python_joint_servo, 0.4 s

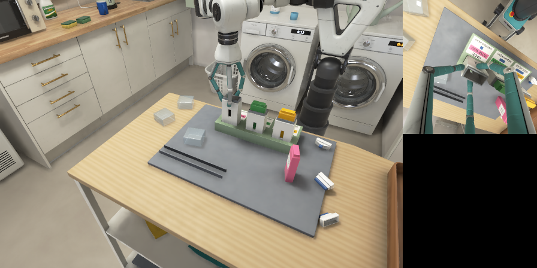R joints 83 51 -74 111 89 -98 -36, 562 -227 137, -1 5 -100, -7 100 5, 34, tips 0 -21 198, 21 13 199, -21 13 199. Torso joints 358. Base. Camera 1221 122 601, -63 -45 -64, -56 83 -3
arm.servo_j([1.443, 0.896, -1.297, 1.933, 1.556, -1.708, -0.622])
arm.gripper.move(0.034)
arm.move_thumb(0.000, -0.021, 0.198)
arm.move_index(0.021, 0.013, 0.199)
arm.move_middle(-0.021, 0.013, 0.199)
torso.move(0.358)
base.move(0.000, 0.000, 0.000)

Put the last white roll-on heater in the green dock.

arm.servo_j([1.434, 0.898, -1.300, 1.937, 1.548, -1.700, -0.621])
arm.gripper.move(0.019)
arm.move_thumb(0.000, -0.014, 0.197)
arm.move_index(-0.011, 0.005, 0.188)
arm.move_middle(0.011, 0.006, 0.188)
